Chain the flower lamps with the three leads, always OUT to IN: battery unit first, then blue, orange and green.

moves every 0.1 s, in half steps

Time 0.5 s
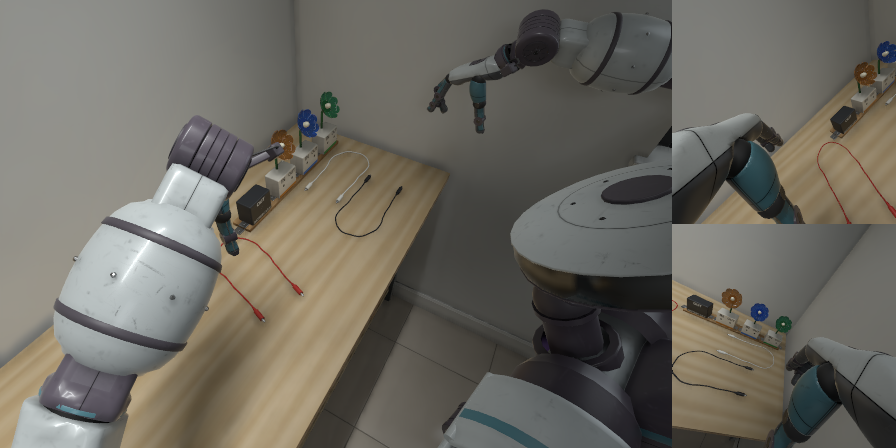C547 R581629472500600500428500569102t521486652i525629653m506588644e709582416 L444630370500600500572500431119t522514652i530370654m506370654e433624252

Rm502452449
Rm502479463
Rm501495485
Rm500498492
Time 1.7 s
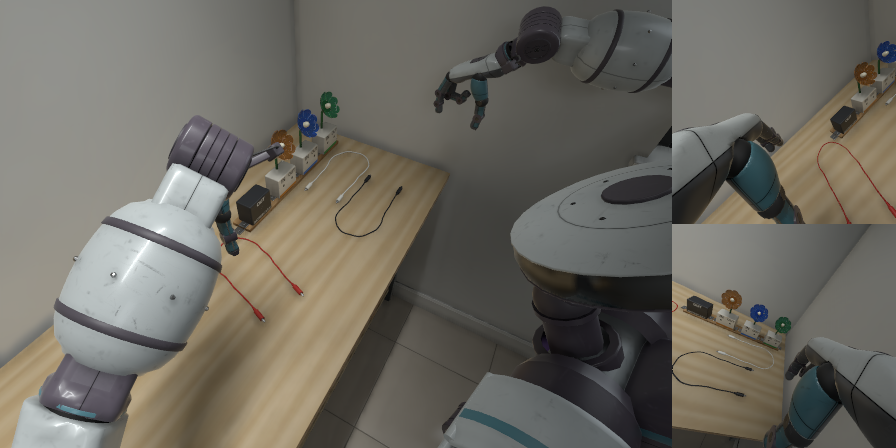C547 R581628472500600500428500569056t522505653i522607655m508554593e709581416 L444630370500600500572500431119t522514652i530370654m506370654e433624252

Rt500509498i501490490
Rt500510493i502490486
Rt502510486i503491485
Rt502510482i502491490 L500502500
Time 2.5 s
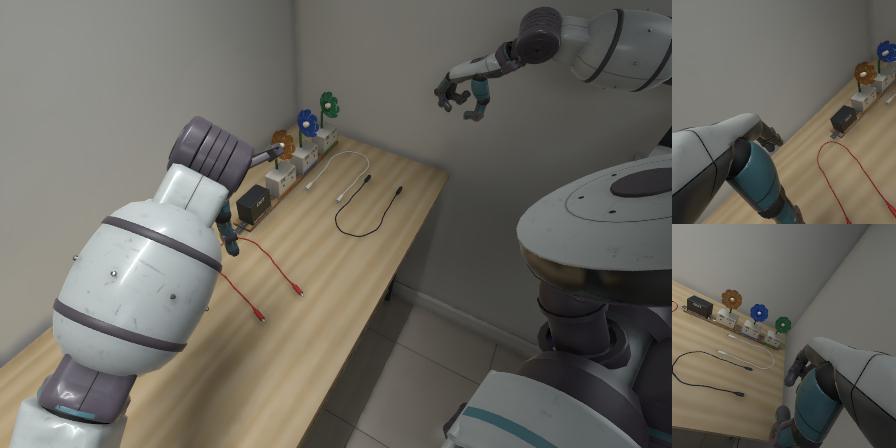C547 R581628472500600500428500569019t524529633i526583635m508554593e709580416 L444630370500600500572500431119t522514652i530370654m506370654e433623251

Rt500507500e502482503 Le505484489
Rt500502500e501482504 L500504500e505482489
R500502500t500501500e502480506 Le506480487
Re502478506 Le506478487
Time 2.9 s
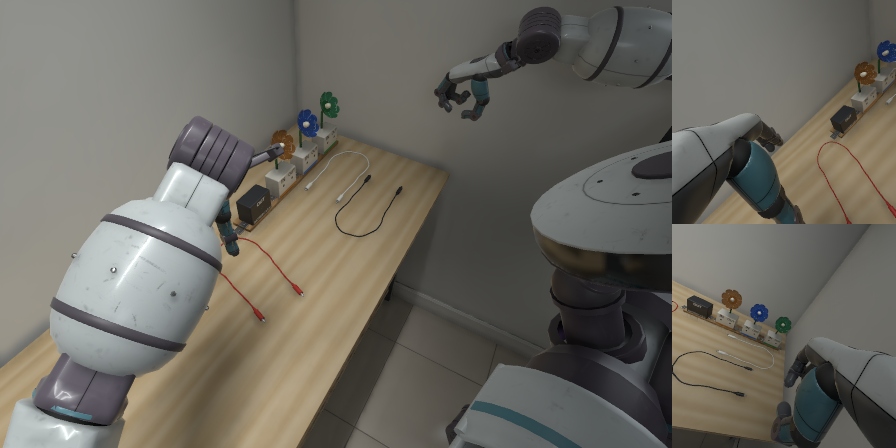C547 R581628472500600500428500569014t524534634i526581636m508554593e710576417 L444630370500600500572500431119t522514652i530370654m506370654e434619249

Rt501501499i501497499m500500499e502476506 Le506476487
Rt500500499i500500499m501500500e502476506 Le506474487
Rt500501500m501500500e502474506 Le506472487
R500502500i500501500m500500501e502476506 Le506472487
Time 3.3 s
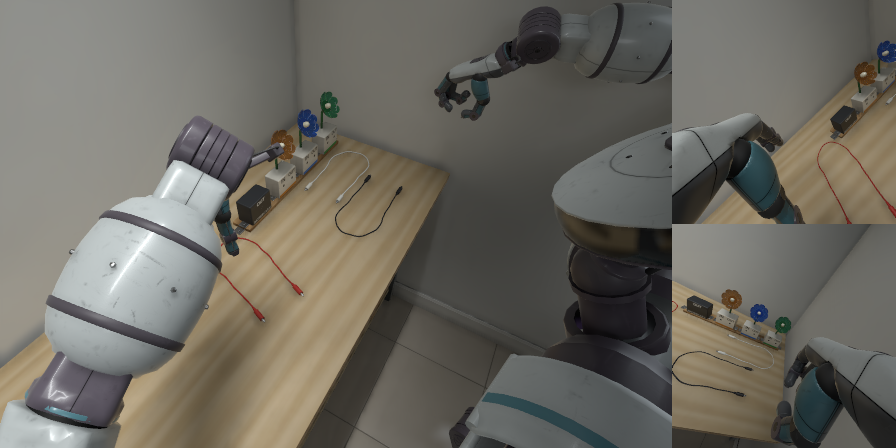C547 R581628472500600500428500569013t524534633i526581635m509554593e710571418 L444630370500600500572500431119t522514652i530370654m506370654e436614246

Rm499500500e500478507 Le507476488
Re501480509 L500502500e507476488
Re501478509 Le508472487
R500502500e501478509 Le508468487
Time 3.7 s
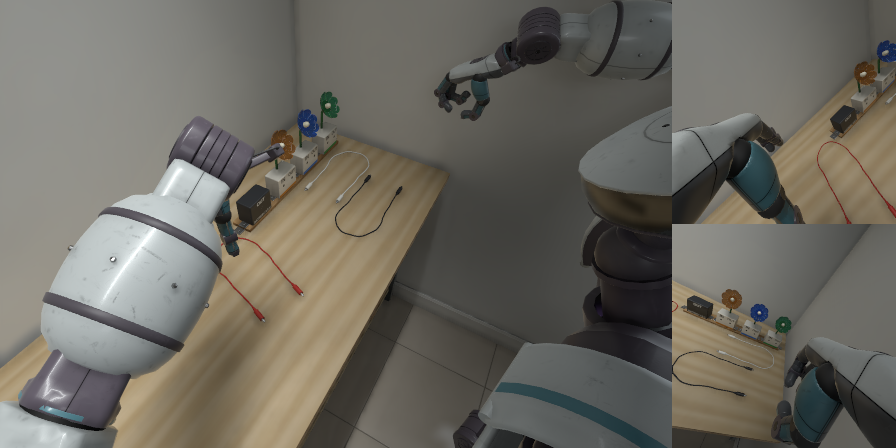C547 R581628472500600500428500569013t524535634i526581635m508554593e710567420 L444631370500600500572500431119t522514652i530370654m506370654e437609244

Re501480509 Le508468487
Re501484509 Le508468487
Re501486509 Le509468489
Re502488511 Le509466489
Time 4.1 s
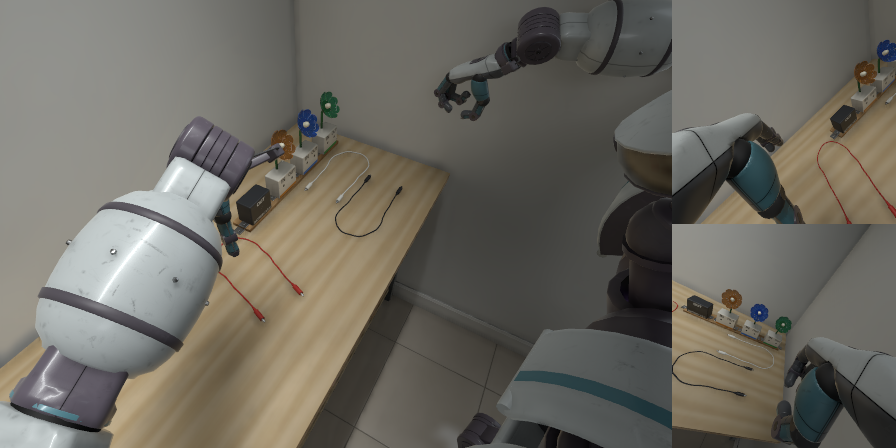C547 R581628472500600500428500569013t524535634i526581635m508554593e711563421 L445631370500600500572500431119t522514652i530370654m506370654e439602242

Re502492511 Le509462489
Re502496511 L500500500e509462489
Re502502511 L500500500e511464491
Re503504508 Le509468492
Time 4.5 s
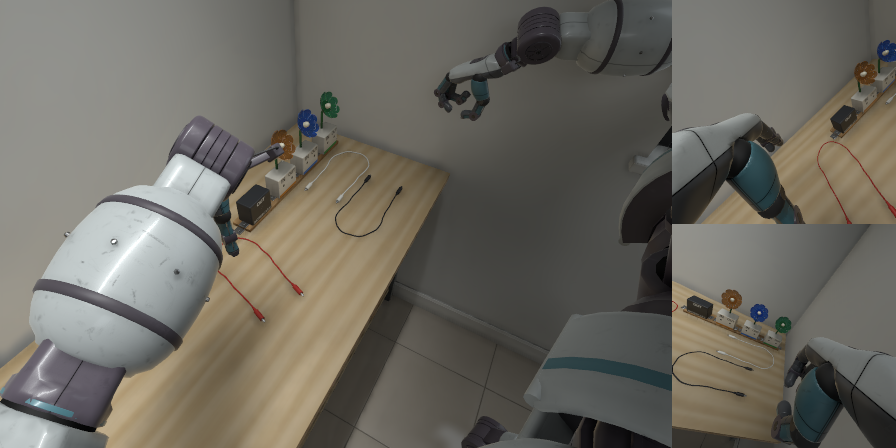C547 R581628472500600500428500569013t524535634i526581635m508554593e711562423 L444630370500600500572500431119t522514652i530370654m506370654e441595240

R500498500e502508506 Le508474494
Re501510504 L500500500e507480496
Re501506502 Le507480496
R500498500
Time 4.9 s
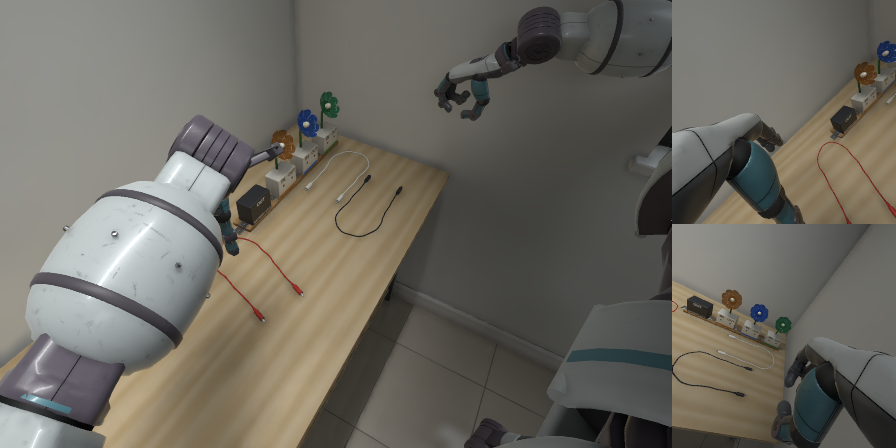C547 R581628472500600500428500569013t524535634i526581635m508554593e712564424 L444630370500600500572500431119t522514652i530370654m506370654e442590239

Re501504502 L502498499e503490498
hold
hold
hold
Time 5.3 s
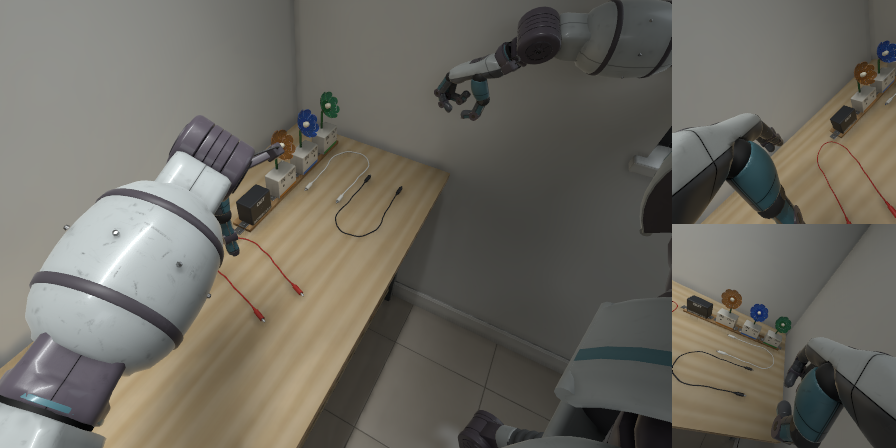C547 R581628472500600500428500569013t524535634i526581635m508554593e712565424 L445631370500600500572500431119t522514652i530370654m506370654e442589238

hold
hold
hold
B500501501
B499505509
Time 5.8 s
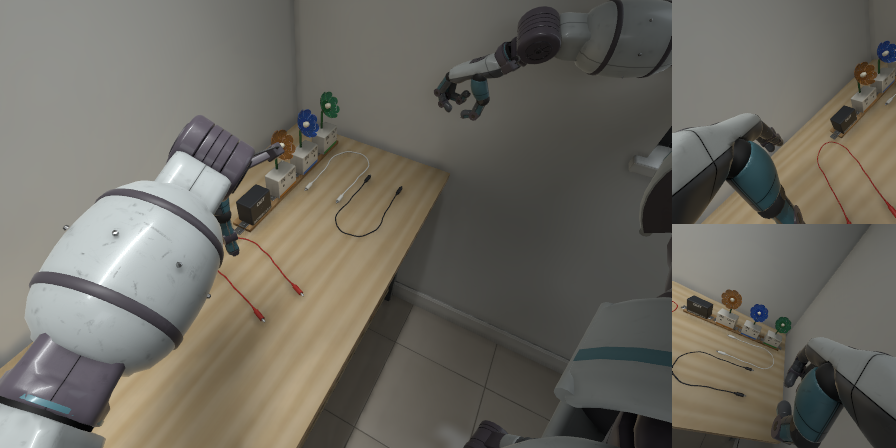C547 R581628472500600500428500569013t524535634i526581635m508554593e712565424 L444630370500600500572500431119t522514652i530370654m506370654e442589238

B498512523
B496521540
L493500493 B495528553
B494532560
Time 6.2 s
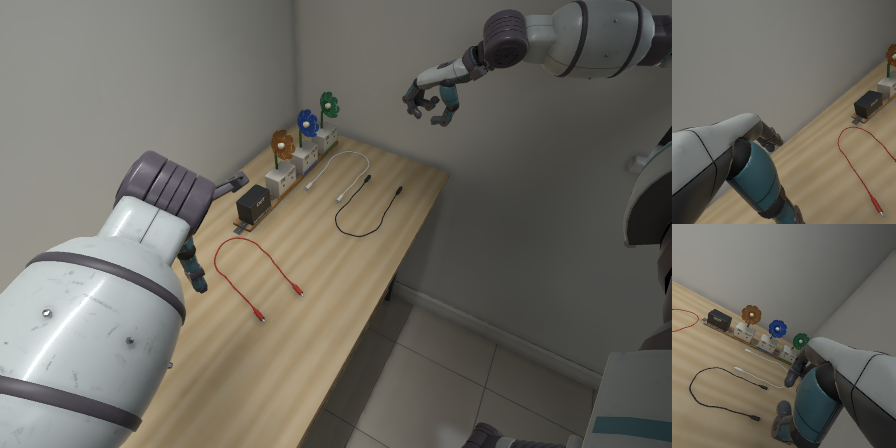C547 R555628461500600499420500560013t524535634i526581635m508554593e694565428 L431630343500600500580500440119t522514652i530370654m506370654e444589217

B494532560
B494528554
B495522542
B497513526
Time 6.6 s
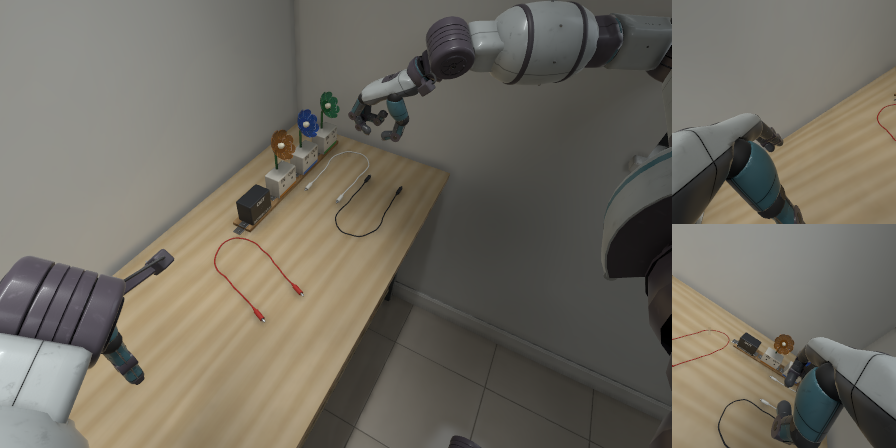C547 R525627441501600500413500548012t524535634i526581635m508554593e666565429 L419630308500600501587500452119t522514652i530370654m506370654e450589183

hold
hold
hold
hold
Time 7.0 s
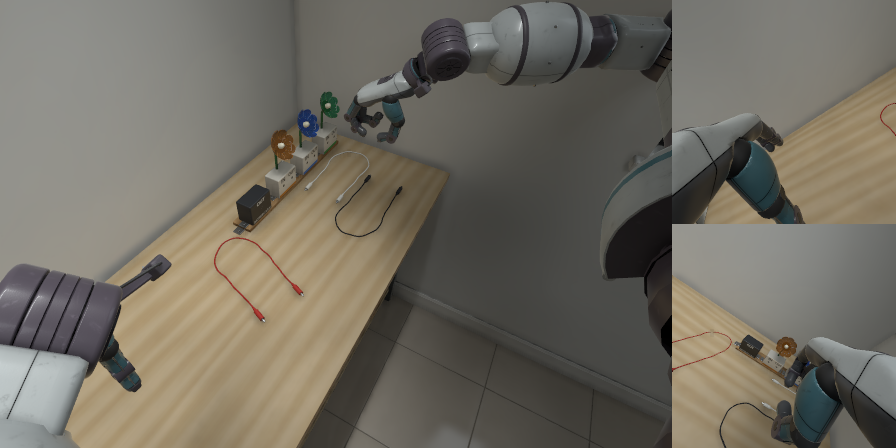C547 R525628442500600500412500548012t524535634i526581635m508554593e663565429 L419630308500600500588500452119t522514652i530370654m506370654e451589179

hold
hold
hold
hold
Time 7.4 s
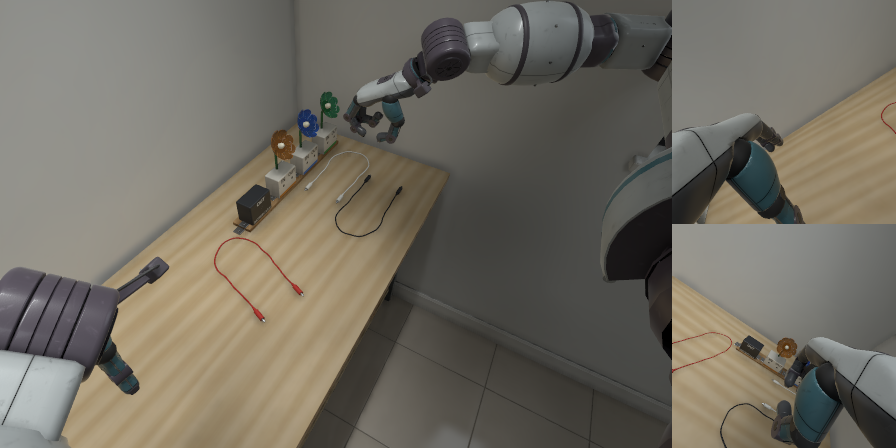C547 R524627441500600500412500548012t524535634i526581635m508554593e663565429 L419630307500600500588500452119t522514652i530370654m506370654e451589179

hold
R491522516497508502500 L491512516503504493500
R478544529493516504500 L481526529507510486500
R464574543488526508500 L472544548512516478500
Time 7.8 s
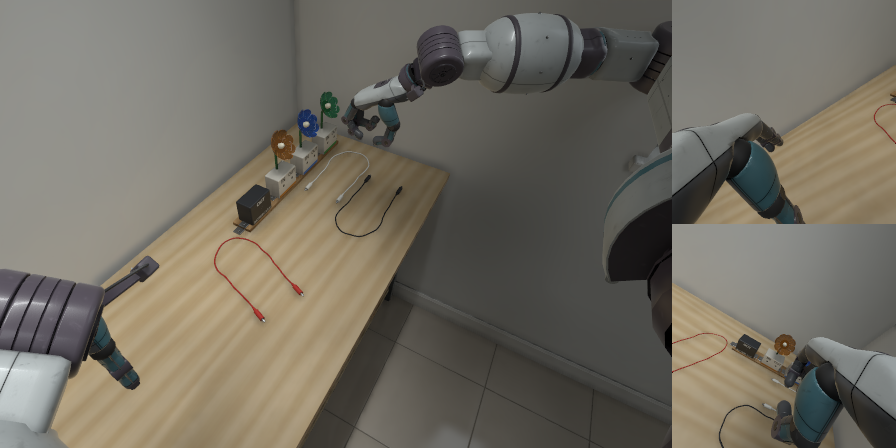C547 R522633444498600497416500554012t524535634i526581635m508554593e661572430 L417634310506600503586496448119t522514652i530370654m506370654e451590181

R454588557488532511500 L464552562514522474500
R449604565486538512500 L458562574516524470500
R447608569486540514500 L454566579518526466500
R447610569487542516500 L456566575518526466500e485542572
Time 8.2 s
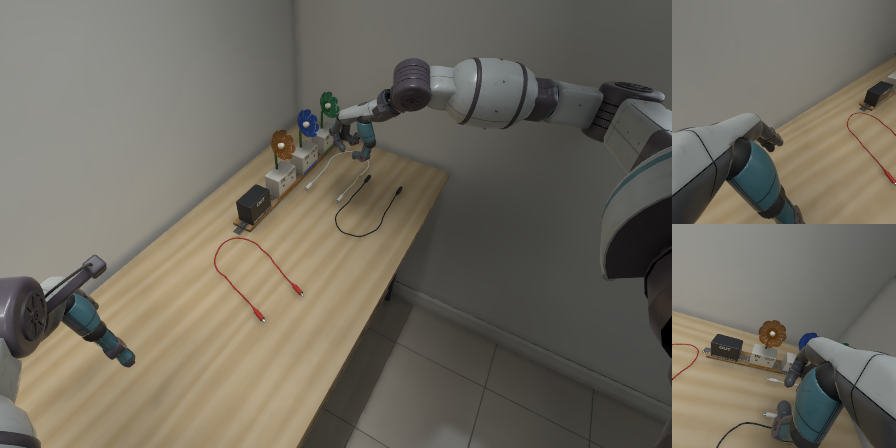C547 R512653457488598487432501573012t524535634i526581635m508554593e653601431 L410646325529595509573484433119t522514652i530370654m506370654e448598191

R446610567489542517500 L460560567518522469500e487540574
R448612566492542517500 L467548555515518476500
R449612565493542519500 L477538544512514482500
R451604564493540519500 L486518526
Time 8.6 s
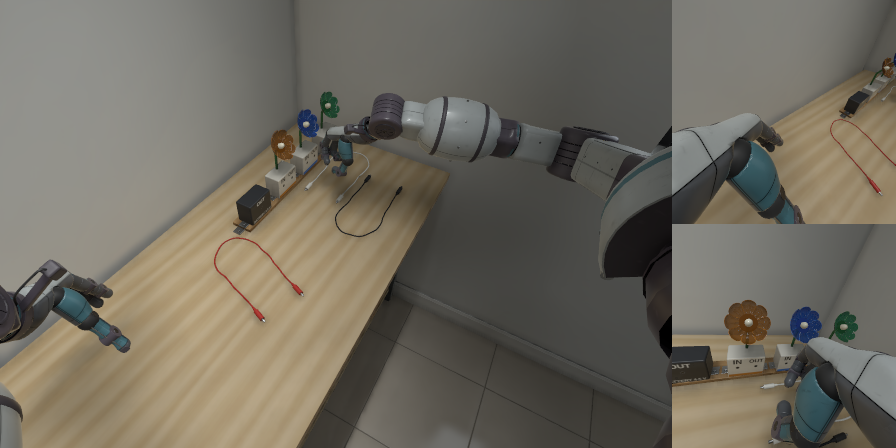C547 R500675470472595485455501589012t524535634i526581635m508554593e641624426 L405655336545588512561480423119t522514652i530370654m506370654e446605205

R455598559495538518500e443590466 L497508509503502498500
R462582547498532516500
R471562536501524512500
R483534521502514506500
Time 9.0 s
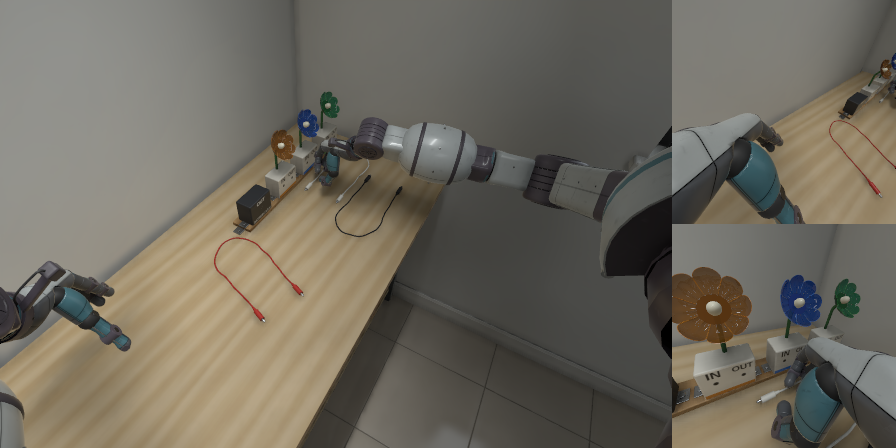C547 R493690479462592488473501596012t524535634i526581635m508554593e631639420 L405655336545588513561480423119t522514652i530370654m506370654e446606207

R494512509502506503500
hold
hold
hold
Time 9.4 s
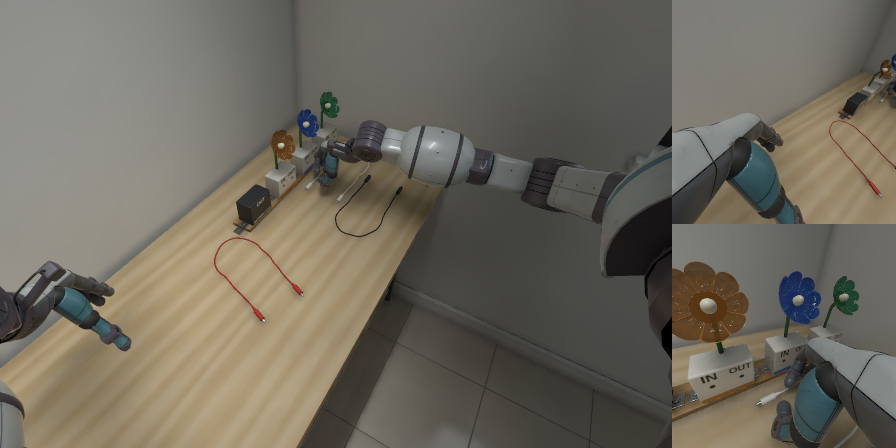C547 R493690480461591489474500597012t524535634i526581635m508554593e630641420 L405655336545588513561480423119t522514652i530370654m506370654e446606206

hold
R480514499500498500500t500498500i499502501
R462526497t500497500i499504501
R459532496500498500500i499504500
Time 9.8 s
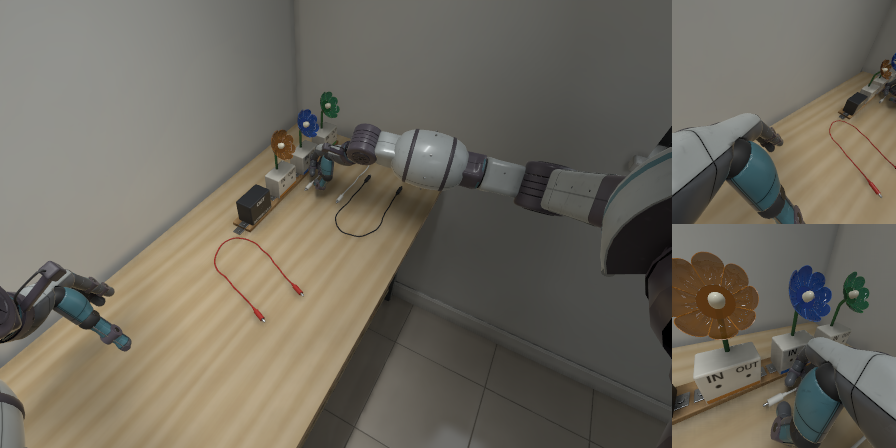C547 R488694479461591489473500596016t524533633i525584636m508554593e626643419 L405655336545588513561480423119t522514652i530370654m506370654e446606206

R473530499500498500500
R486526500
R488532501499494498500 L498500501
R496524501498488497500
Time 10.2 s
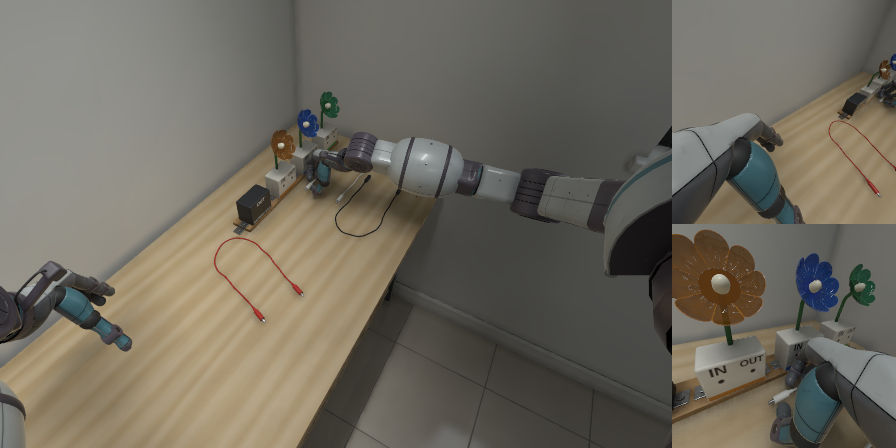C547 R487698479459591491473498596016t524532633i525584635m508554593e624647417 L405654336545588513561480423119t522514652i530370654m506370654e446606207

R503516501498478494500i500502500
R510506501497468492500i500502500
R516506499499460491500
R521504498499456491500
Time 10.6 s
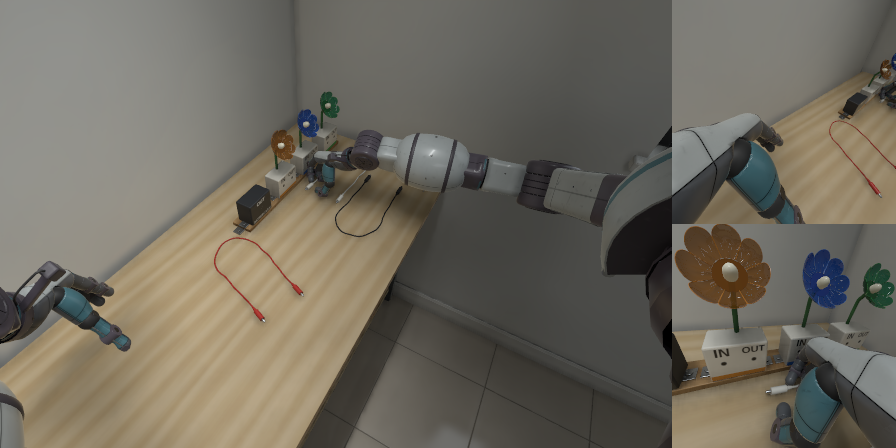C547 R490699478464592485455498589017t524532633i525585635m508554593e627642419 L405655336545588513561480423119t522514652i530370654m506370654e446606206

R524500496500454493500t500502500e521444532
R525498498500456493500t500502500i500499500e517446529
R526498499501456494500t500504499i501496499m500500498
R524500501501458494500m500500497
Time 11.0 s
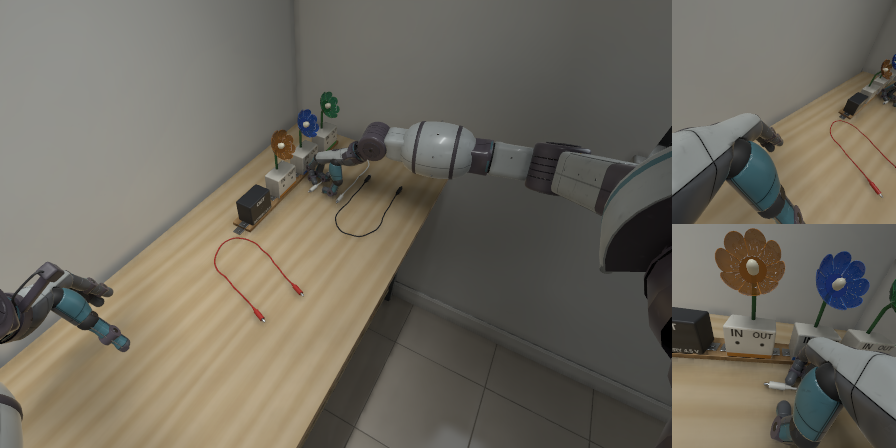C547 R494699477474594477431499573013t525535633i526583634m508554592e630633424 L404655336545588513561480423119t522514652i530370654m506370654e446606206

R521498503499460496500t500503499i500496499m500500496
R517498503501466497500t500503499i500497499m501500497
R508498502501474497500t500503499i500497499m501500497
R499498498499484498500t500504499i500496499
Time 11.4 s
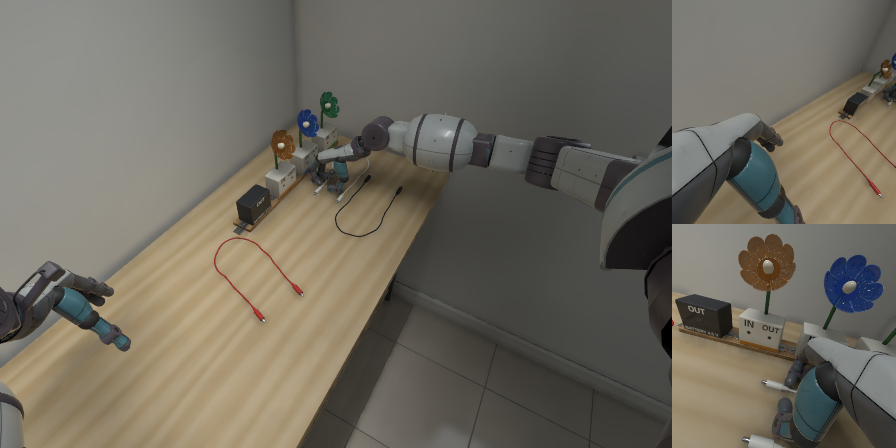C547 R498699478482595474418500557008t525539632i526579633m509554588e630630426 L405655336545588513561480423119t522514652i530370654m506370654e446606206

R488498496t500504499i500496499m500500498
R482500495t499496502i499502502m499500506
R482500495
R489504495i499504502
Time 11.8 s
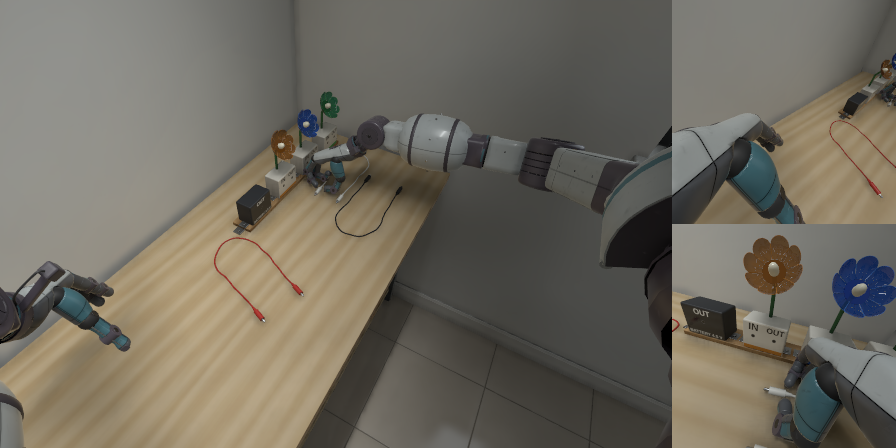C547 R495699477482594472417500555010t524537633i526580635m508554592e627631426 L404655336545588513561480423119t522514652i530370654m506370654e446606206

R496508498
R500508500t500499500
R500506500
hold
hold
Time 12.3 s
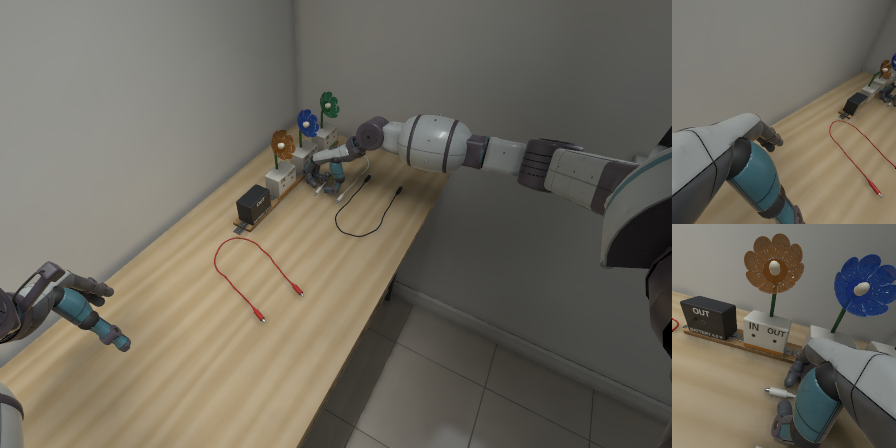C547 R494699477482594472417500555012t524536633i526581635m508554593e626632426 L405655336545588513561480423119t522514652i530370654m506370654e446606206

R497502495502484499500
R492500491500472500500t500501500i500499500
R492502491500476500500t500504500i501495500
R496504498
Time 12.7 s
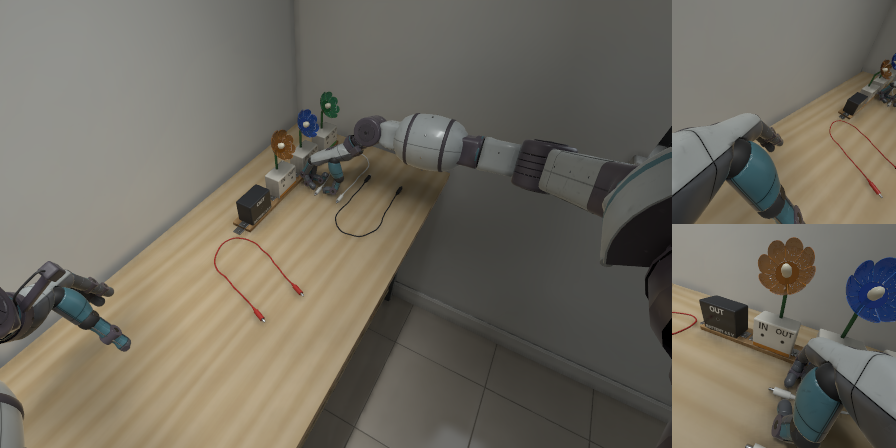C547 R493699475486595471410500544010t524537633i526580635m508554593e623633426 L405655336545588513561480423119t522514652i530370654m506370654e446606206

R502504499500498500500i501495500
Ri500496501
Rt500501501i500496501
Rt500502501i500495500
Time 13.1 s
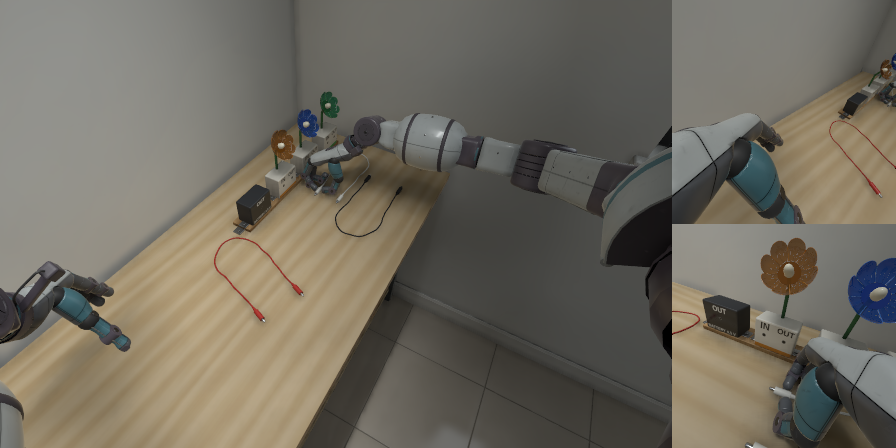C547 R493699475486595471410500543003t524540633i527574636m508554593e622633426 L405655336545588513561480423119t522514652i530370654m506370654e446606206

R500504500t500503501i501495500
Rt500504500i501495500
Rt499500500i500499500
Rt500505497i501494496m500500498
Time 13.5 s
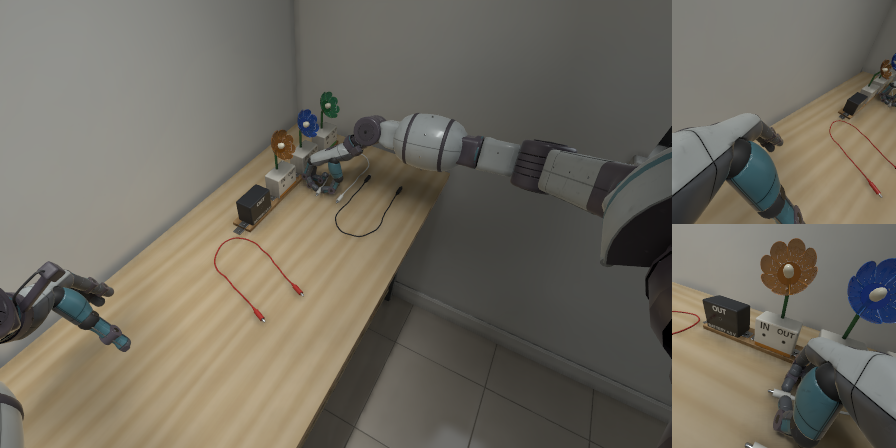C547 R494699475486595471410500543000t525542633i528570636m508554593e622633426 L405655336545588513561480423119t522514652i530370654m506370654e446606206

Rt501512494i502488492m501499496
Rt502517492i503484490
R500500500m500500496
R500494500t502517492i503484491m500500496
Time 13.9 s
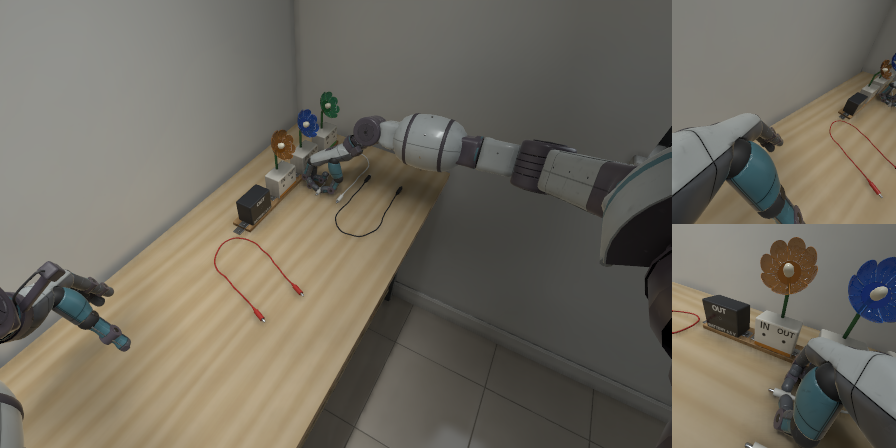C547 R494700475486595471410500543000t525544632i528568634m509554589e622633426 L405655336545588513561480423119t522514652i530370654m506370654e446606206

R500476500t502515493i502485492m500500496
R499458498500504500500t501511495i501489494m500500496
R494448487499516498500t500507497i500493497m500500496
R488450472497530495500t501507497m500500496
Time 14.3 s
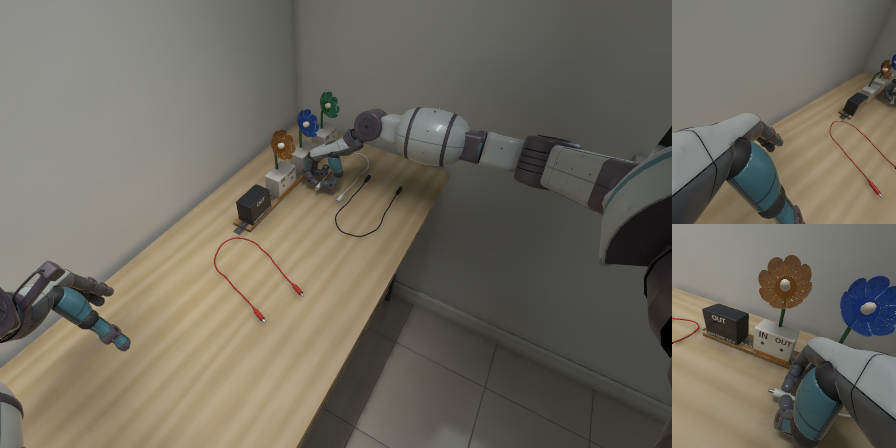C547 R493693474485595471412501547000t524544633i527568635m509554583e625630427 L404655336545588513561480423119t522514652i530370654m506370654e446606206

R483456456496544491500t502509495i502491495m500500496
R480462448496552491500t502511495i502490494m500501497e514496500
R477470441494558492500t502513494i503488493
R477478436492564491500t502515493i503486492m500502499
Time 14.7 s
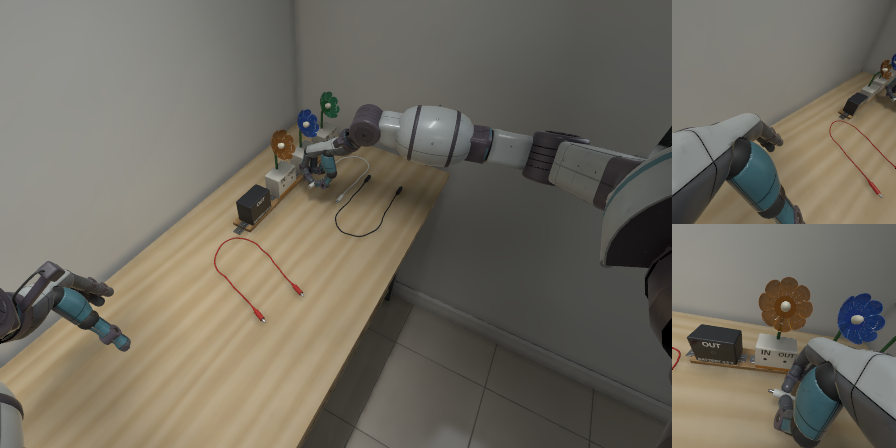C547 R489685464481595473433507573000t525544633i529568635m509555579e628628427 L405655336545588513561480423119t522514652i530370654m506370654e446606206

R473482434491568489500t502517491i502484490
R471488431491572489500
R471490431490572492500t503517491
R471494428488572493500
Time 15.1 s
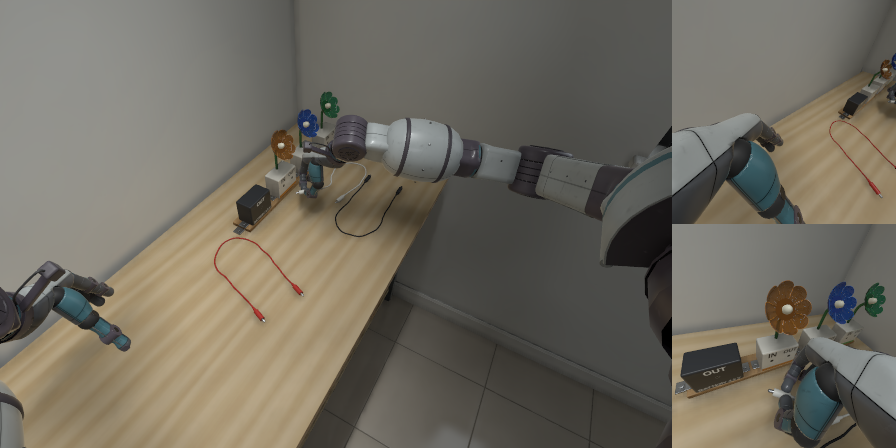C547 R484682451474594477475516595000t524544633i529568635m509556579e620637423 L405655336545588513561480423119t522514652i530370654m506370654e446606206

R473502427488572493500
R472512425487572494500e407558458
R470520429487568494500e407554454
R466526438488562496500e407552451
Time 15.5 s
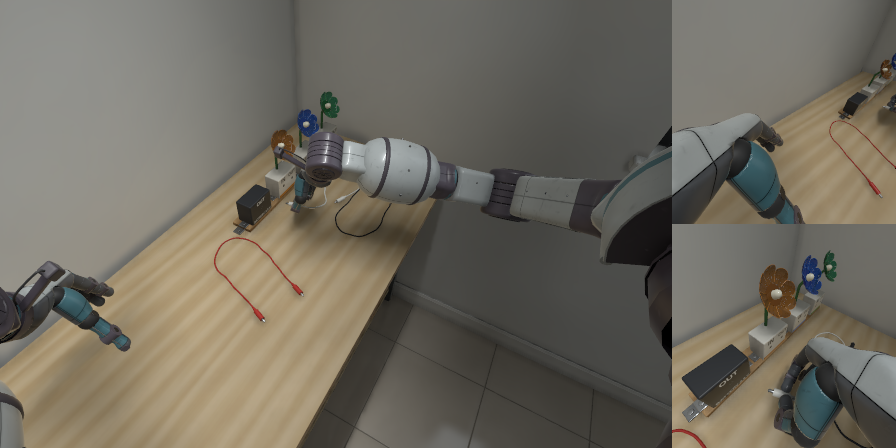C547 R478683438465592483523525594000t524544633i529568635m509556579e604649415 L405655336545588513561480423119t522514652i530370654m506370654e446606206

R462530458491550497500e416542453
R457526483493532497500e430524467
R462514501496514498500t503516491i502485490
R481510503t503514492i502487492m500500499
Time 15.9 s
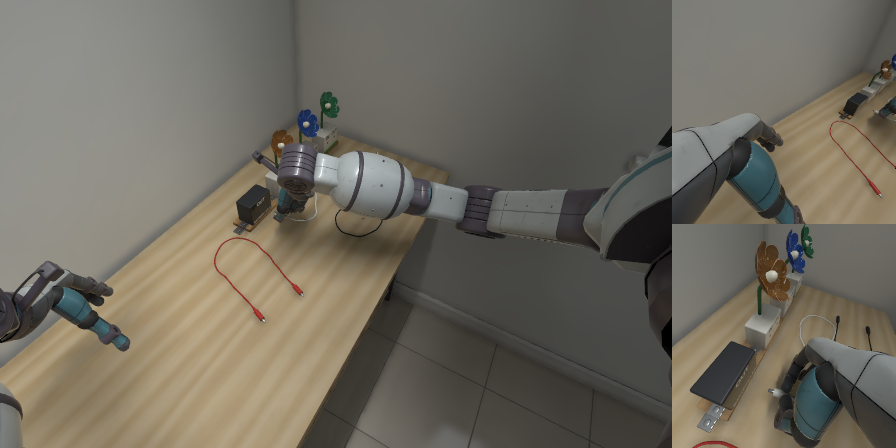C547 R470688433462592488545530584000t524544633i529568635m509556579e590654409 L404655336545588513561480423119t522514652i530370654m506370654e446606206

Rt502513493i501488493
Rt502508496i501492496
Rt502507496i502494496
R500502500
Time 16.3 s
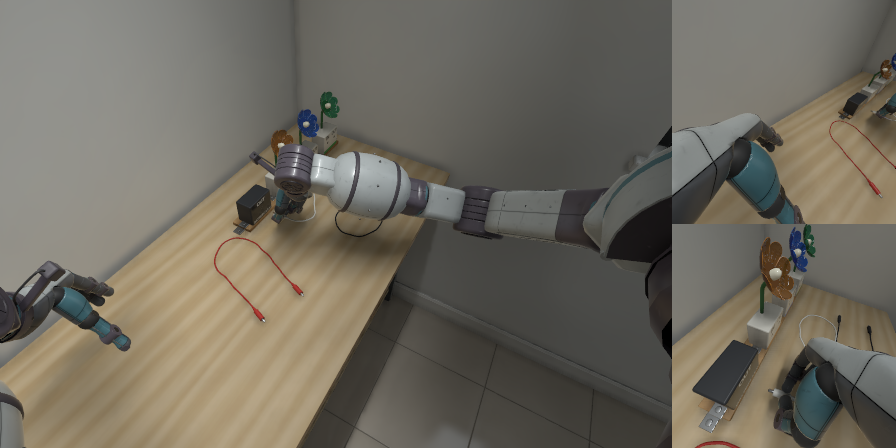C547 R470688433463592488545530584000t525543633i528568635m509556578e589654408 L405655336545588513561480423119t522514652i530370654m506370654e446606206

Ri501493496
hold
hold
hold
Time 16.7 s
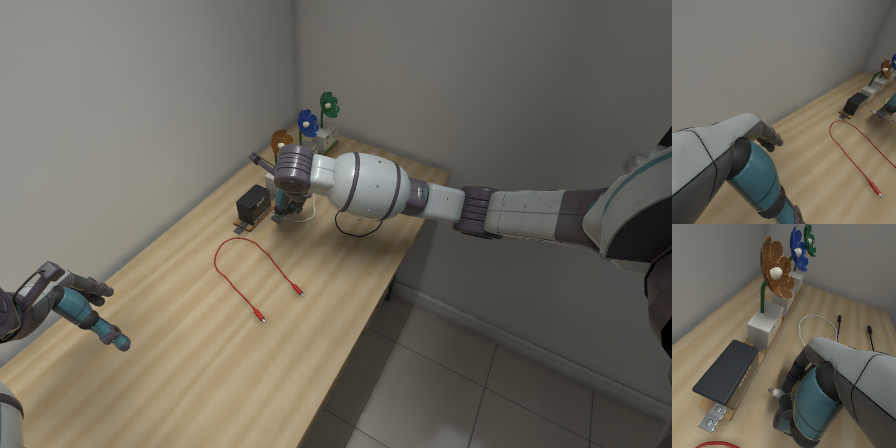C547 R470688433463592488545530584000t525543633i527568635m509556578e589654408 L404655336545588513561480423119t522514652i530370654m506370654e446606206

R484500508501504502500
R471500517501506502500
R466500518501506502500
R473500513501506502500
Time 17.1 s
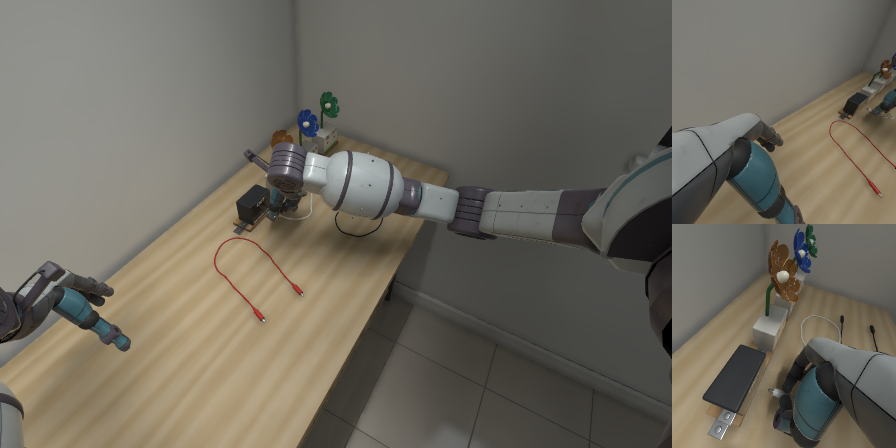C547 R465688436462592489548530583000t525543633i527568635m509556578e585654408 L404655336545588513561480423119t522514652i530370654m506370654e446606206

R486498507
hold
R501498502
R500500500
